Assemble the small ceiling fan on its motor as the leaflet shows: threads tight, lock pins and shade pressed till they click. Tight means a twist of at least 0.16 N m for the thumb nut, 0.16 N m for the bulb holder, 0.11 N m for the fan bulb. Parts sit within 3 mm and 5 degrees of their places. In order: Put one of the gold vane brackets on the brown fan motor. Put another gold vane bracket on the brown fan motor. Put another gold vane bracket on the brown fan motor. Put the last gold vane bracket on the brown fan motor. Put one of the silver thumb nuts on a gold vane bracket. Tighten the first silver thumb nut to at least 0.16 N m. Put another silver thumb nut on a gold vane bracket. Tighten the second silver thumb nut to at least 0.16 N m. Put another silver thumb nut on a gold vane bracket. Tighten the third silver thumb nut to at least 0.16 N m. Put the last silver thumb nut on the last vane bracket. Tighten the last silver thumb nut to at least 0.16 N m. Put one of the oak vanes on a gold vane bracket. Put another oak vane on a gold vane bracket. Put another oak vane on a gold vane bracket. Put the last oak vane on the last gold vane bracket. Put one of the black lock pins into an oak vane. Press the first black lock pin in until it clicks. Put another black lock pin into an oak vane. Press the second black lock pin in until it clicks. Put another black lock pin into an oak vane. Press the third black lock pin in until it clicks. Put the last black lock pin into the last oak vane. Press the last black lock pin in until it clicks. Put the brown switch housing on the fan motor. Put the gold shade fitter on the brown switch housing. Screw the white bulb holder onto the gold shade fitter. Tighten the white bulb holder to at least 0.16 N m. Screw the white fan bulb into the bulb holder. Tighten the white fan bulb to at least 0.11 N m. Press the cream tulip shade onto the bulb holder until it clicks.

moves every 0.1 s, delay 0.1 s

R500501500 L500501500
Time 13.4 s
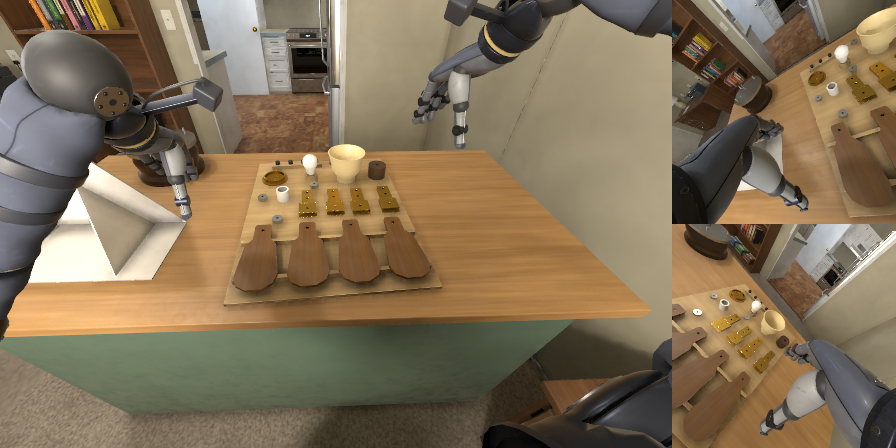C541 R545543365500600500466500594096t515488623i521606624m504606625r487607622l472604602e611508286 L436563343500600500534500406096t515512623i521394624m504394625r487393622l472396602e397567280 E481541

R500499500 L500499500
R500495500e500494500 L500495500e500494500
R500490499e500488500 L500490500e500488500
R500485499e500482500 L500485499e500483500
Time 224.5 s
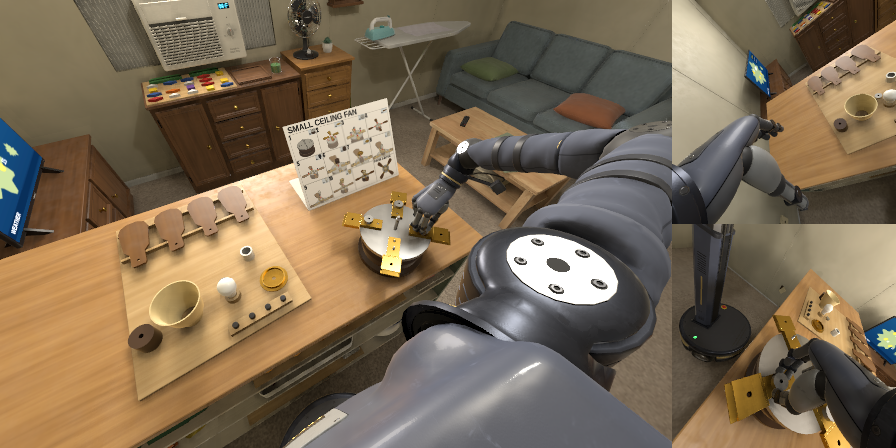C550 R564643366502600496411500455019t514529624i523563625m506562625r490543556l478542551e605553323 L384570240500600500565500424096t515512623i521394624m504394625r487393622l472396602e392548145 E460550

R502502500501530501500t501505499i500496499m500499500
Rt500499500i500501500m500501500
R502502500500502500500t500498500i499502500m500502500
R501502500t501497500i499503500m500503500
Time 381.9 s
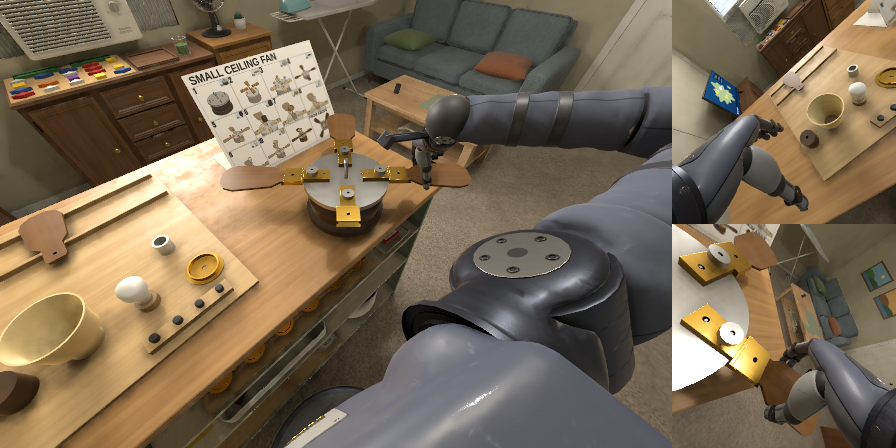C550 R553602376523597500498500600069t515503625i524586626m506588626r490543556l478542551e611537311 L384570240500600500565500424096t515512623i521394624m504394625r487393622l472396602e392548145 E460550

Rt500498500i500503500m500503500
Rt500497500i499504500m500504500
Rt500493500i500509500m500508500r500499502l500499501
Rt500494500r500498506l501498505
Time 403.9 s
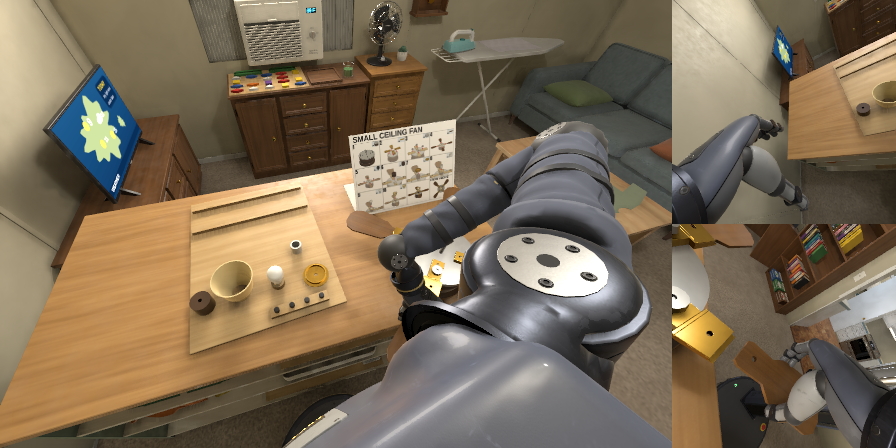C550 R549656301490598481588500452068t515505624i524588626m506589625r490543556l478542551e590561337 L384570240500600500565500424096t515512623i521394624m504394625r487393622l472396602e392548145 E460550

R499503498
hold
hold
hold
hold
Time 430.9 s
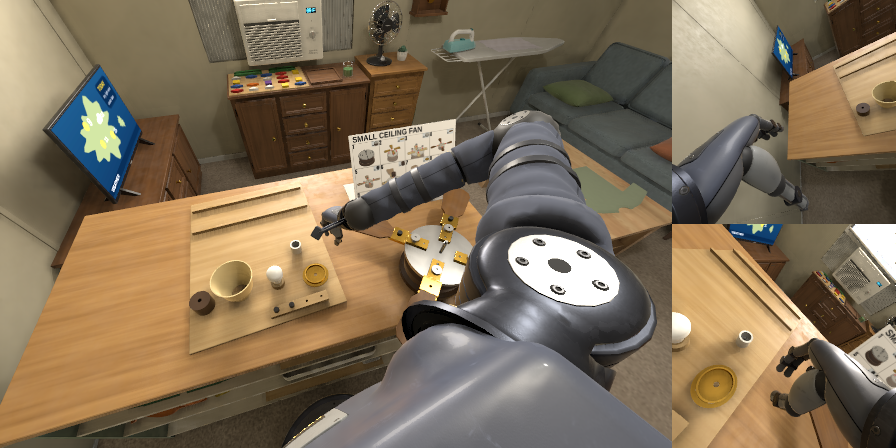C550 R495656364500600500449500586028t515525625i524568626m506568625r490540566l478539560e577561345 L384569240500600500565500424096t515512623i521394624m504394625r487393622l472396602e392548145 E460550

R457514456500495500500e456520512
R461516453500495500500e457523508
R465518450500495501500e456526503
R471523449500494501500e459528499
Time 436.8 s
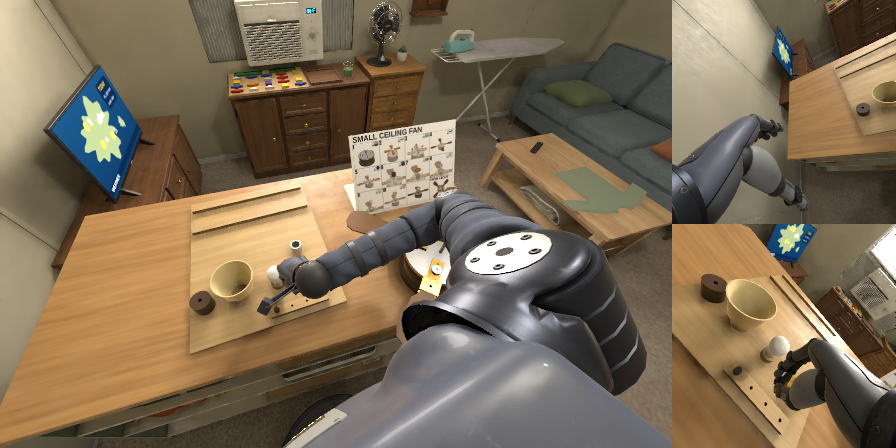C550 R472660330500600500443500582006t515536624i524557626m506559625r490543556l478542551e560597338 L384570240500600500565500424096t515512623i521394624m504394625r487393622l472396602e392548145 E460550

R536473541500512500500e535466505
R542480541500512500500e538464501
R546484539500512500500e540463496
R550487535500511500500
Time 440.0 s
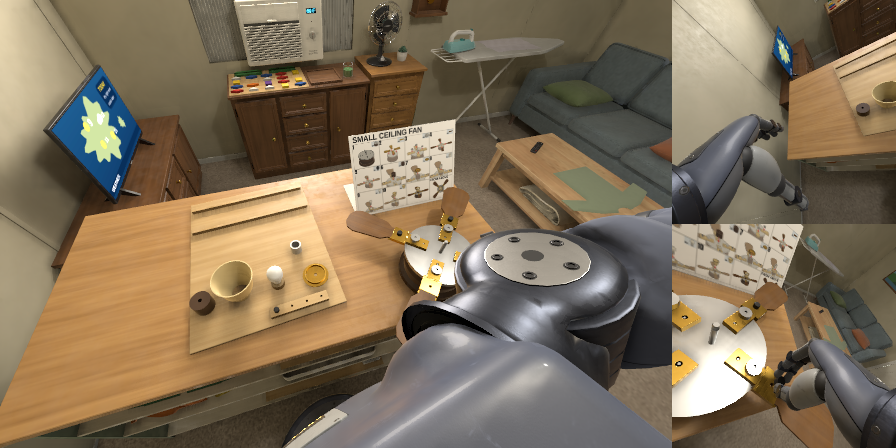C550 R607651343500600500535500594006t515536624i524557625m505558624r490543556l478542551e620534286 L384570240500600500565500424096t515512623i521394624m504394625r487393622l472396602e392547145 E460550

R501511499
R500510499501501500500
hold
R500504500t501516495i498490496m500493497
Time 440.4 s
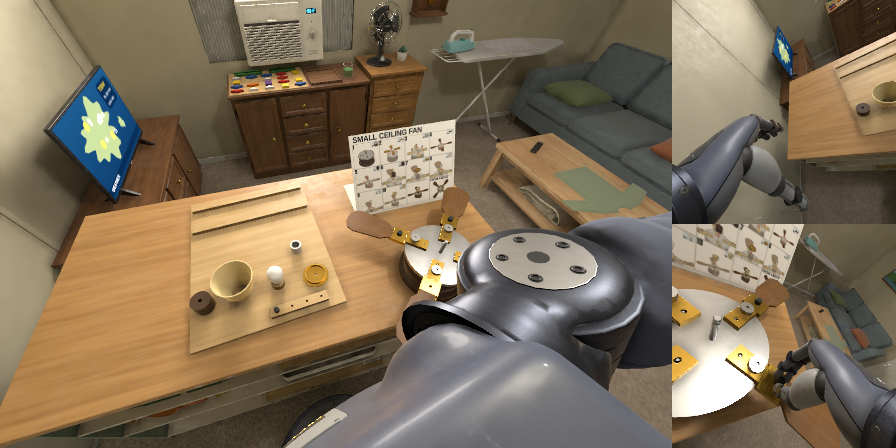C550 R607655343500600501536499593006t515536624i524557625m505558624r490543556l478542551e620537287 L384570240500600500565500424096t515512623i521394624m504394625r487393622l472396602e392547145 E460550

hold
hold
R500505500
R500507500t502512496i498493498m500495498
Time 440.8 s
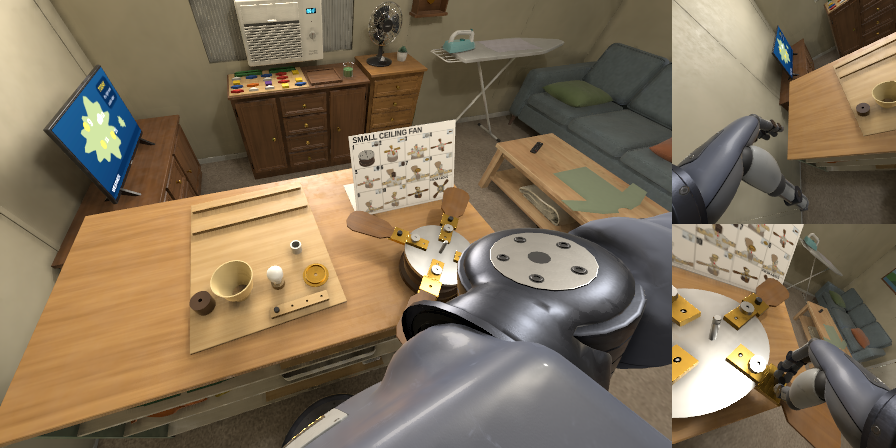C550 R607655343500600501536499593006t514536624i524556625m505558624r490543556l478542551e620538287 L384570240500600500565500424096t515512623i521394624m504394625r487393622l472396602e392547145 E460550

Rt501504499i499498499m500498499
R501505500t500499500i500501500m500501500
R501505500t500498500i500502500m500502500
Rt500497500i500503500m500503500
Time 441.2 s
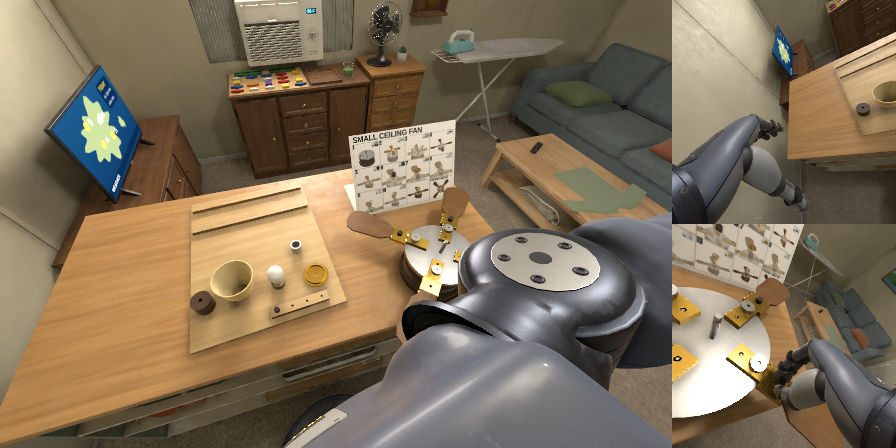C550 R607656343500600501536499593009t513534624i524558625m505559624r490543556l478542551e621539288 L384570240500600500565500424096t515512623i521394624m504394625r487393622l472396602e392547145 E460550

Rt500496500i500504500m500504500
Rt501493500i500508500m500506501r500498504l501498504
Rt501492500i500506500m501504501r500499504l500499503
Rt502493500r500498507l501498506
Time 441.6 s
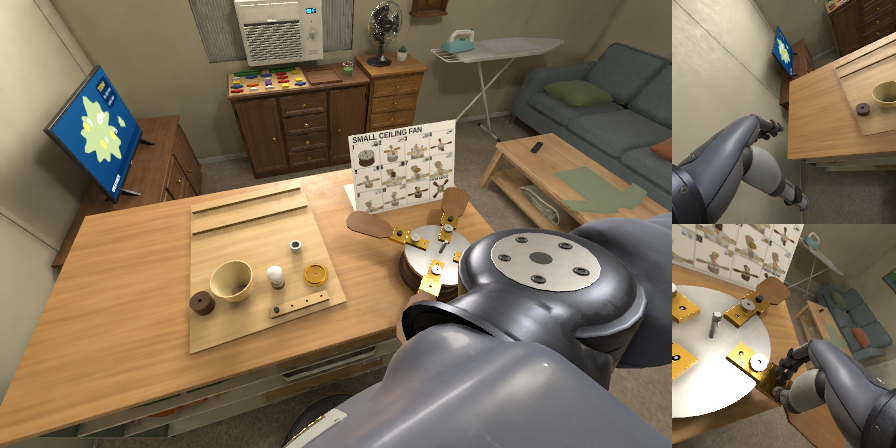C550 R607656343500600500536500593020t514530624i524564625m505564625r490542558l478541553e620539288 L384570240500600500565500424096t515512623i521394624m504394625r487393622l472396602e392547145 E460550

Rm501501500r500499504l500499503
R500500501t501500500m500501500r499500503l500500503
R501492502t500502500r500500502l500500502
R502485504r500500502
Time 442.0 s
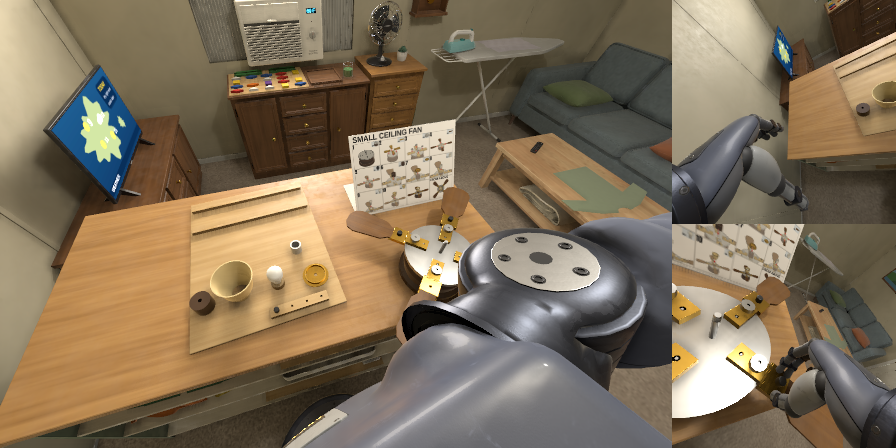C550 R607656343500600500536500593026t515525624i524566625m506566625r490541563l478540557e620539287 L384570240500600500565500424096t515512623i521394624m504394625r487393622l472396602e392547145 E460550

R503488509r500500502
R505496513r500500502l501500501
R504503510r500499501
R502507504
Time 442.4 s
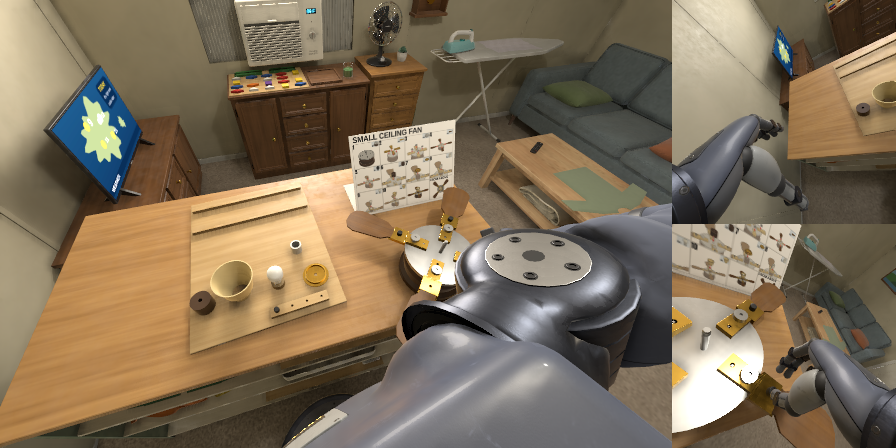C550 R609652347500600500536500593025t515527624i524566625m506566625r490541566l479540559e620535288 L384570240500600500565500424096t515512623i521394624m504394625r487393622l472396602e392547145 E460550

R500510501l500500501
R500512500
R501512500t499502500
hold
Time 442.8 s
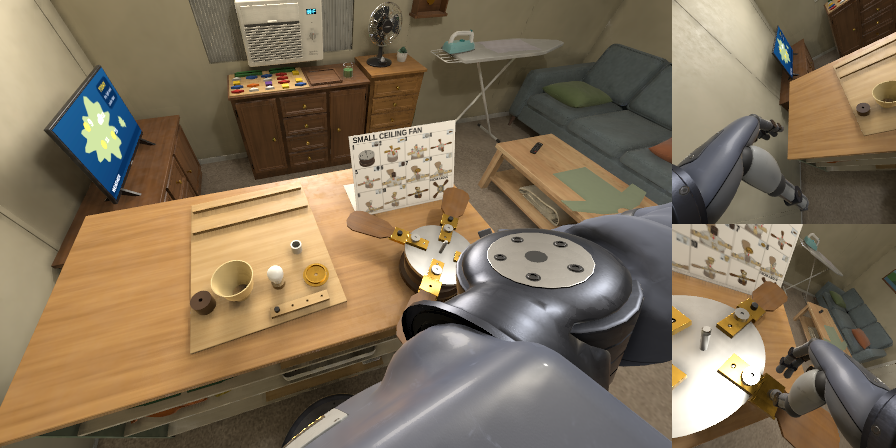C550 R609654348500600500536500593025t515527624i524566625m506566625r490540566l479540560e620537291 L384570240500600500565500424096t515512623i521394624m504394625r487393622l472396602e392548146 E460550

Rt500501501
hold
Rt500500501
R502509501
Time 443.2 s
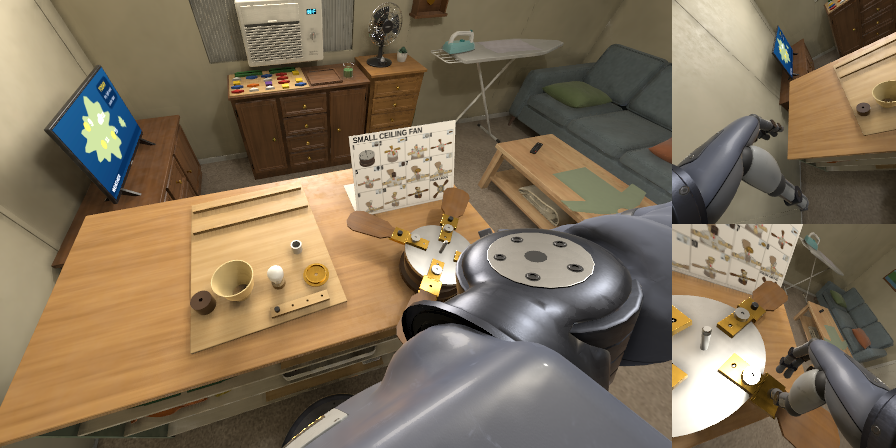C550 R609654348500600500536500593023t515528624i524566625m506566625r490540566l479540560e620537291 L384570240500600500565500424096t515512623i521394624m504394625r487393622l472396602e393547146 E460550

R502506501t500498501i500502500m500502500
R501493502501499500500t500497501
R496477505501496500500t500496501
R479468512501487500500t500498500
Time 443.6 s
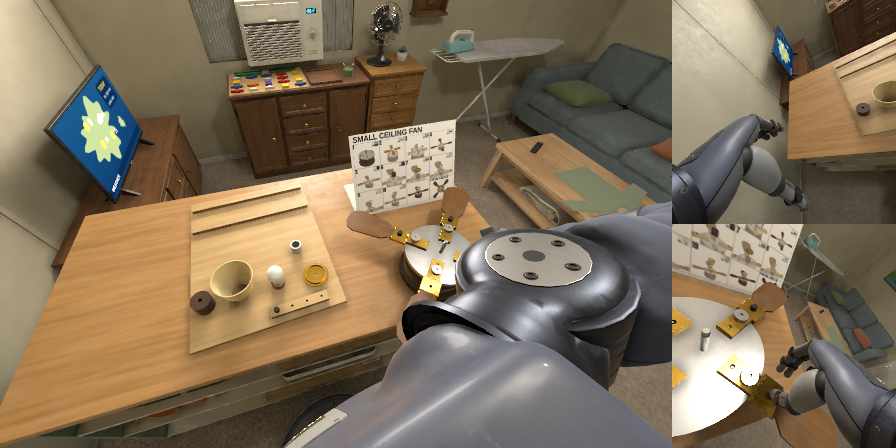C550 R609651348500600500534500594027t515526625i524568625m506568625r490540566l479540560e619536289 L384570240500600500565500424096t515512623i521394624m504394625r487393622l472396602e392547145 E460550

R461469517500478500500
R448480522500474500500
R444493525500474500500e490496530
R442503525500476500500e490504535
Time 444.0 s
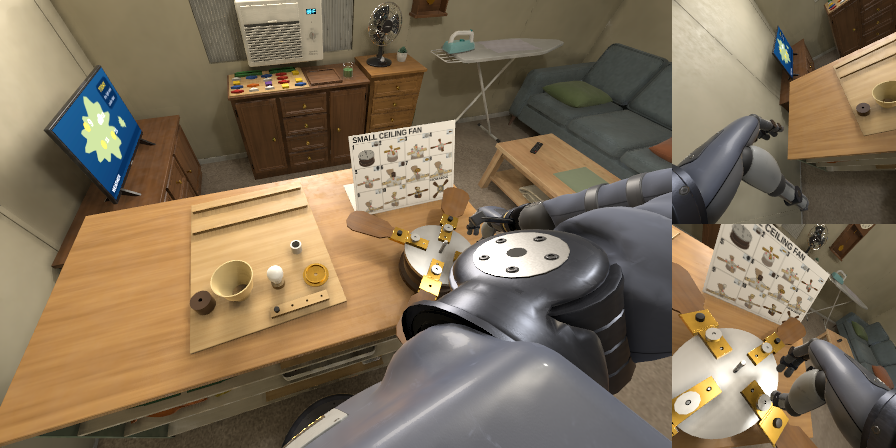C550 R591640356500600500503500600028t515525625i524568625m506568625r490540566l479540560e617527293 L384570240500600500565500424096t515512623i521394624m504394625r487393622l472396602e392548146 E460550

R442506523500478500500e489509536
R441506519500481501500e488512535
R441506515501483501500
R439506511501484500500
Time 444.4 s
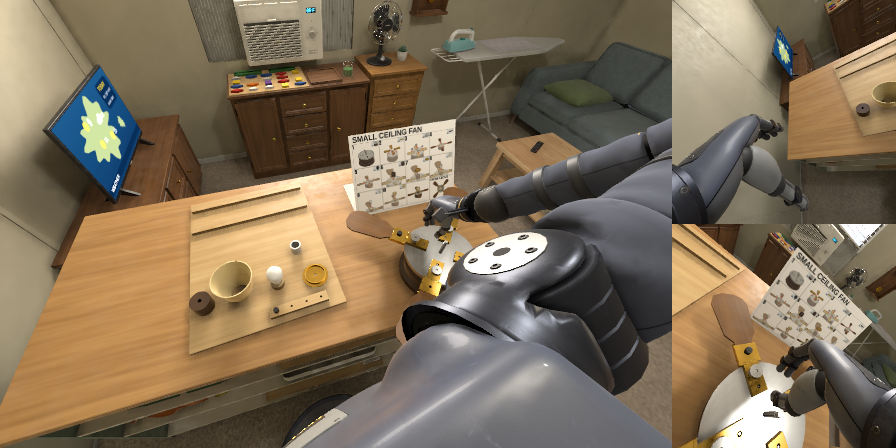C550 R565642364500600499472500596028t515525625i524568625m506568625r490540566l479540560e611530308 L384569240500600500565500424096t515512623i521394624m504394625r487393622l472396602e391547145 E460550

R437506509500485500500
R438507506500486500500
R439508503500487500500
R439508498500487501500
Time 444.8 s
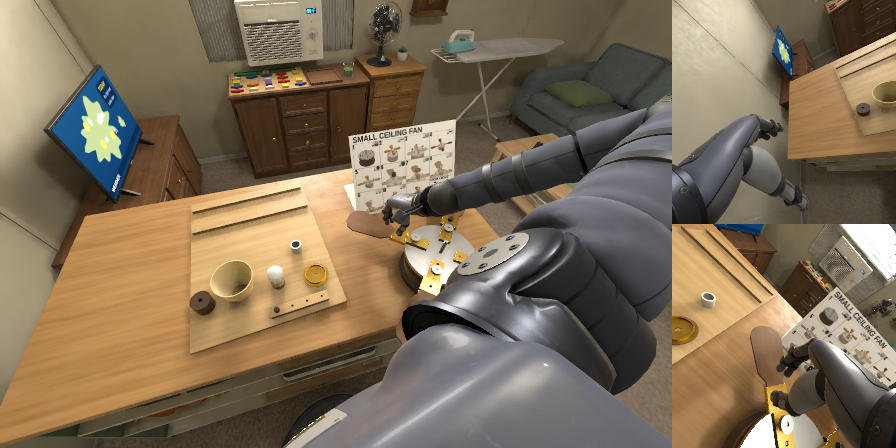C550 R539644368500600500451500587028t515525625i524568625m506568625r490540566l479540560e606541321 L384570240500600500565500424096t515512623i521394624m504394625r487393622l472396602e392547145 E460550

R439507493501487501500
R438506489501487500500
R439507484500487500500
R441509480500487500500
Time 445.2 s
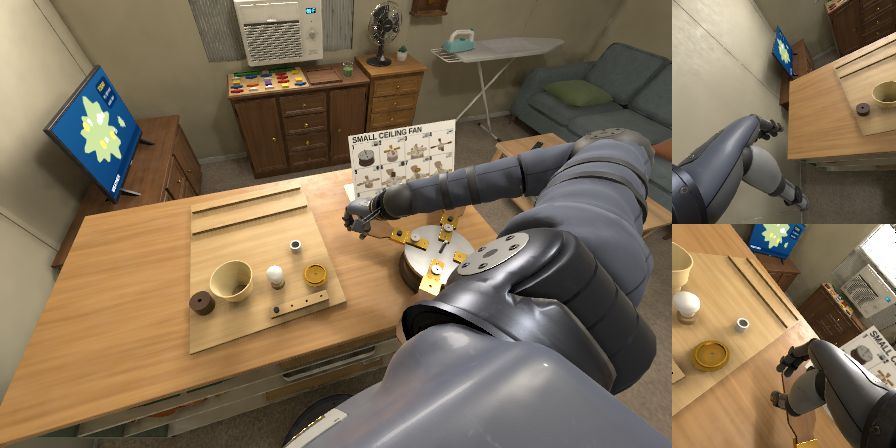C550 R511647364500600500435500576028t515525625i524568625m506568625r490540566l479540560e599560329 L384570240500600500565500424096t515512623i521394624m504394625r487393622l472396602e392548145 E460550

R443510477500487500500
R445510473501487501500
R448511468501486501500e466534510
R451513463500485500500
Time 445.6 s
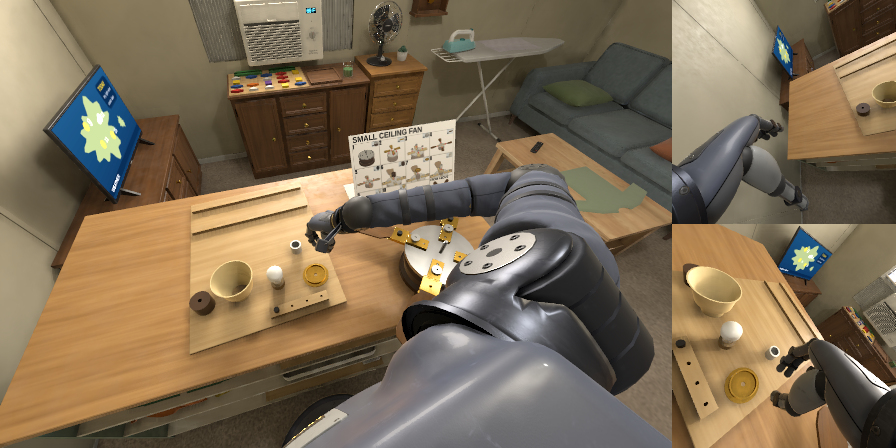C550 R487651353500600500421500562028t515525625i524568625m506568625r490540566l479540560e586579334 L384570240500600500565500424096t515512623i521394624m504394625r487393622l472396602e392547145 E460550

R453515461500484500500
R458520458500483500500
R462524456500482500500
R469531457500482501500
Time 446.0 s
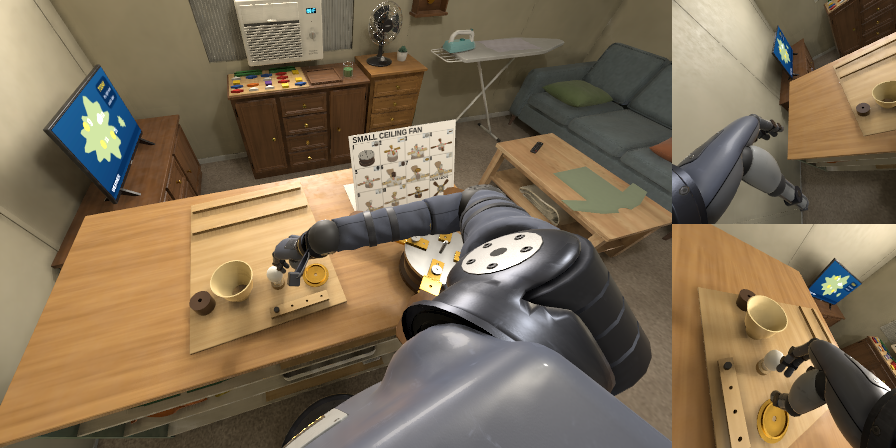C550 R468658336500600500408500540028t515525625i524568625m506568625r490540566l479540560e571593337 L384570240500600500565500424096t515512623i521394624m504394625r487393622l472396602e392547145 E460550

R475536461500483501500
R485537473500488500500e481517494
R493533486500494500500e488511495
R498520496
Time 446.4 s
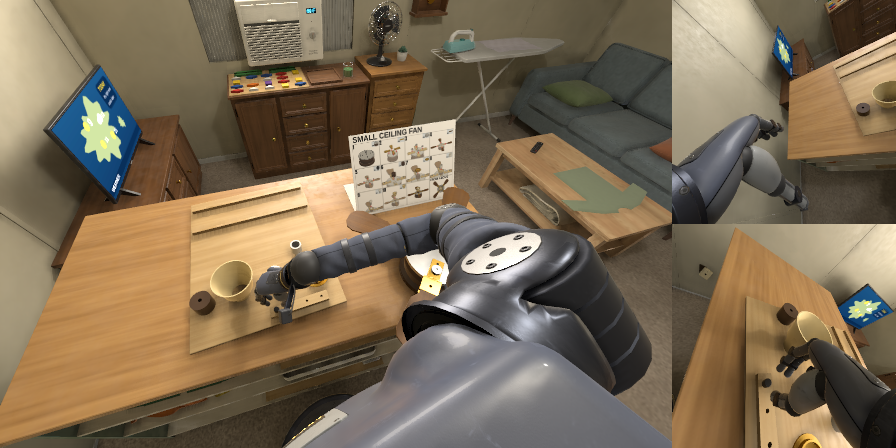C550 R458673322501600500402500520028t515525625i524568625m506568625r490540566l479540560e559603334 L384570240500600500565500424096t515512623i521394624m504394625r487393622l472396602e392547145 E460550

hold
R501501500
hold
hold
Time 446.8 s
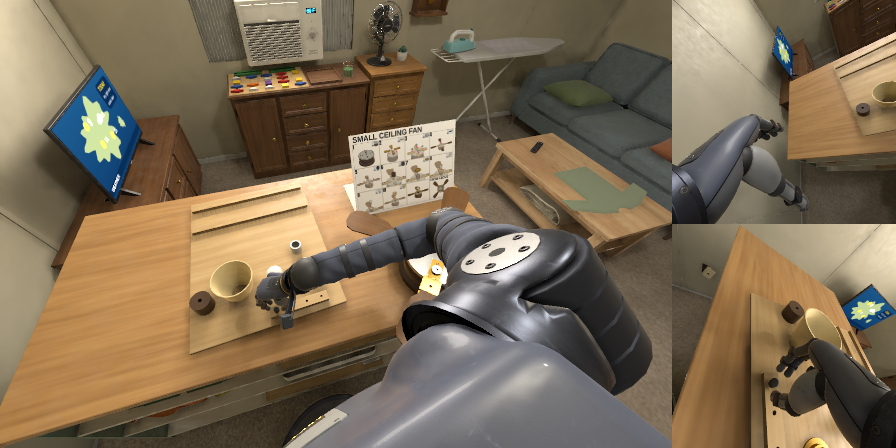C550 R458676321500600500402500519028t515525625i524568625m506568625r490540566l479540560e557605333 L384570240500600500565500424096t515512623i521394624m504394625r487393622l472396602e392548145 E460550

hold
R500511500
R500520499t500506500i500496500m500496500
R500516499m500495500
Rt500506500i500495500m500495500
